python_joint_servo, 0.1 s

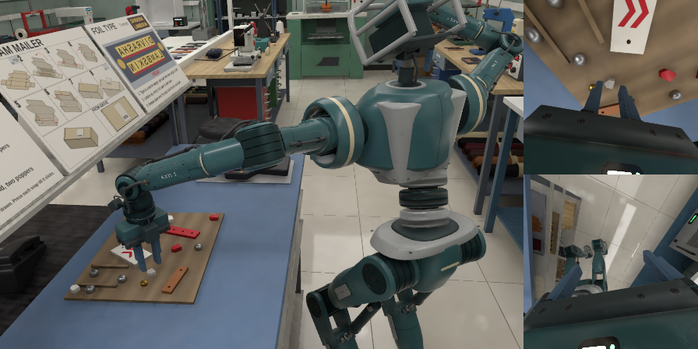R joints 148 67 -107 112 -54 115 -130, 312 -310 321, 0 0 -100, 0 -100 0, 110. L joints 64 128 -92 86 108 -70 -28, 75 701 45, -1 0 -100, 30 -95 0, 29. Torso joints 320. Base. Camera -787 800 646, 82 -38 -43, -44 -90 -5
right.servo_j([2.589, 1.161, -1.868, 1.955, -0.935, 2.005, -2.263])
right.gripper.move(0.110)
left.servo_j([1.122, 2.237, -1.597, 1.502, 1.882, -1.223, -0.491])
left.gripper.move(0.029)
torso.move(0.320)
base.move(0.000, 0.000, 0.000)

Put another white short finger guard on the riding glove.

left.servo_j([1.124, 2.229, -1.612, 1.495, 1.876, -1.215, -0.508])
